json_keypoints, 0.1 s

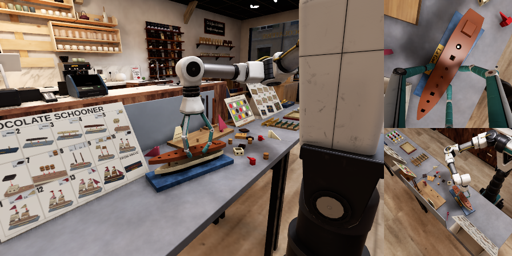R 440 -126 91, 0 -2 -100, -97 24 0, 66, tips 0 -45 200, 29 21 199, -31 22 199. Base. Camera -15 354 386, 66 -69 -30, -73 -68 -3
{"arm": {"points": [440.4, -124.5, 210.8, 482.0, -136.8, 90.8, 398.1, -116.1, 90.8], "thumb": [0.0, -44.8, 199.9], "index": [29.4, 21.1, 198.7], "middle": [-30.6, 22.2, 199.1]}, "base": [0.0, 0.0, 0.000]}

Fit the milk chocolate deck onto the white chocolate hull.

{"arm": {"points": [440.3, -125.3, 208.2, 474.9, -135.8, 88.3, 405.3, -118.7, 88.1], "thumb": [0.0, -35.4, 198.3], "index": [27.7, 16.2, 197.9], "middle": [-27.5, 15.4, 198.1]}, "base": [0.0, 0.1, 0.000]}
